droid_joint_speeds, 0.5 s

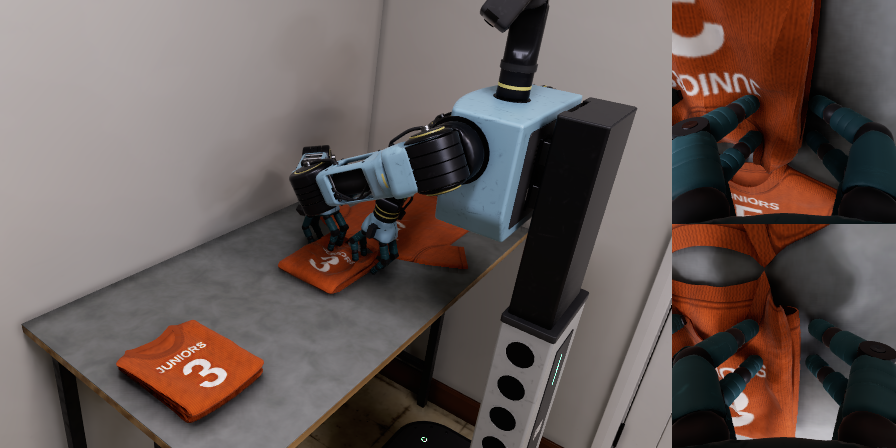R joints 63 20 -102 116 -134 85 102, 323 -4 24, 21 1 -98, -98 0 -21, 41, tips 19 -29 131, 19 28 131, -19 28 131, -19 -28 131. L joints 62 5 -81 61 -108 89 56, 460 -3 22, -21 0 -98, 98 1 -21, 41, tips 19 29 131, 19 -29 131, -19 -29 131, -19 29 131. Torso joints 731. Base. Camera -327 1063 747, 52 -73 -45, -79 -61 8

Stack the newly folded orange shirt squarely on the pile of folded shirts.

[-0.01, 0.00, 0.00, -0.02, -0.01, -0.01, -0.01, 0.63, 0.000, 0.000, 0.000, 0.000, 0.000, 0.000, 0.000, 0.000, 0.000, 0.000, 0.000, 0.000, 0.00, 0.00, 0.00, -0.01, 0.00, -0.01, -0.01, 0.63, 0.000, 0.000, 0.000, 0.000, 0.000, 0.000, 0.000, 0.000, 0.000, 0.000, 0.000, 0.000, 0.000, 0.000, 0.000, 0.000]
